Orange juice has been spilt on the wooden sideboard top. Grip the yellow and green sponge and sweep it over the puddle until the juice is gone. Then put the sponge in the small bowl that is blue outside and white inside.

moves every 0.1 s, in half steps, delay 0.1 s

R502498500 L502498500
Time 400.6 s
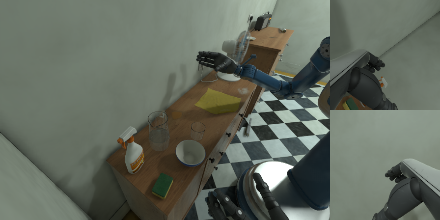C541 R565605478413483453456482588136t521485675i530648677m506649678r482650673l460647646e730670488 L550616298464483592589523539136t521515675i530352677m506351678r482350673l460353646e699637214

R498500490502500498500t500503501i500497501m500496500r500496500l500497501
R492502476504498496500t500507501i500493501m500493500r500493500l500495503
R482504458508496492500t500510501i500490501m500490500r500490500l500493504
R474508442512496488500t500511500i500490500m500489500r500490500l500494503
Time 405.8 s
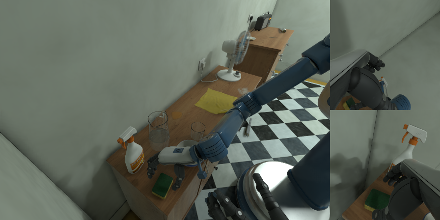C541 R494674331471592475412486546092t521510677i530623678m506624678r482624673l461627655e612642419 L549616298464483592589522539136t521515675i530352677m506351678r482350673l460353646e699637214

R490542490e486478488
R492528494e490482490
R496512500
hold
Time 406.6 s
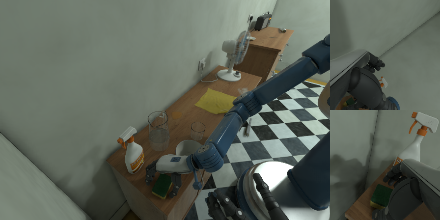C541 R491683328470592475413485547092t521510677i530623678m506623678r482624673l461627655e610639416 L550616298464483592589523539136t521515675i530352677m506351678r482350673l460353646e699637214

R502496502i500496500m500495500r500495500l500495500
Rt500505500i500496500m500496500r500496500l500497500
Ri500499500m500499500l500498500
R502498502t500503500i500498500m500499500
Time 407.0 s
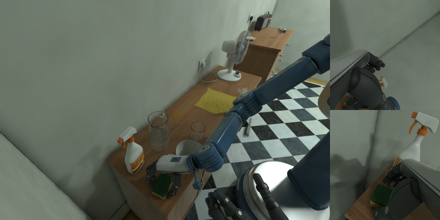C541 R491683328470592475413485547081t522515677i530618678m506618678r482618673l461621655e610639416 L550616298464483592589522539136t521515675i530352677m506351678r482350673l460353646e699637214

Rt500504500i500498500m500499500
Rm500498500
Rt500499500i500499500m500499500
R502494502
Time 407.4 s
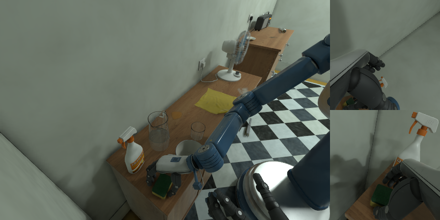C541 R491683328470592475413484547076t522519677i530616678m506617678r482618673l461620655e610639416 L550616298464483592589523539136t521515675i530352677m506351678r482350673l460353646e699637214

R502488502t499500500m500499500
R502488502t500505500i500496500m500496500r500496500l500496500
Rt500508500i500492500m500492500r500492500l500492500
Rt500510500i500490500m500490500r500490500l500490500
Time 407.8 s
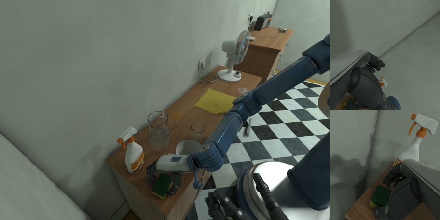C541 R491682328470592475413484547073t521520677i530614678m506614678r482616673l461618655e610639416 L550616298464483592589523539136t521515675i530352677m506351678r482350673l460353646e699637214

Rt500501500i500499500m500499500r500494500l500495500
Ri500499500m500499500r500499500l500500499
Rt500501500i500496500m500497500r500498500l500499500
Rt500504500r500497500l500497500
